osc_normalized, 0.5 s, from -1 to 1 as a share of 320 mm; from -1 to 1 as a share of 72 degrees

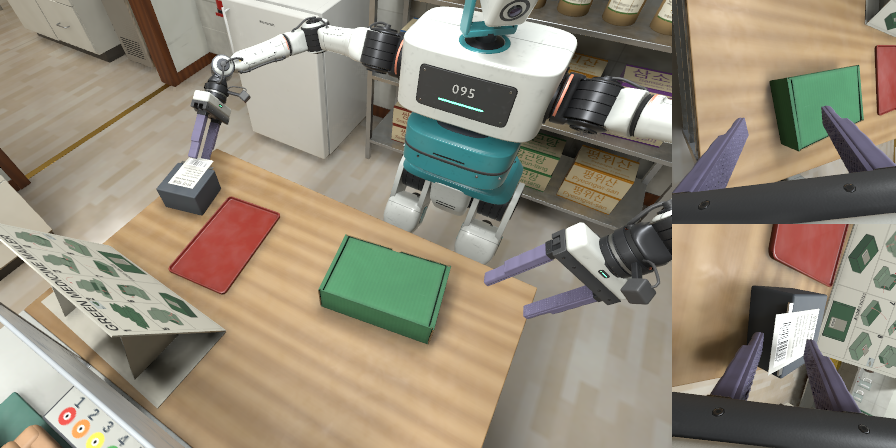R 394 -621 888, 80 19 -57, 56 14 82, 50. L 467 237 1001, 21 -55 -81, 11 -81 58, 90. Base. Camera 904 176 1620, -52 -36 -77, -53 85 -4

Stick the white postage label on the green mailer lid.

[0.000, 0.000, 0.000, 0.001, -0.001, 0.002, 0.79, 0.000, 0.000, 0.000, 0.000, 0.000, 0.000, -0.41, 0.000, 0.000, -0.001]
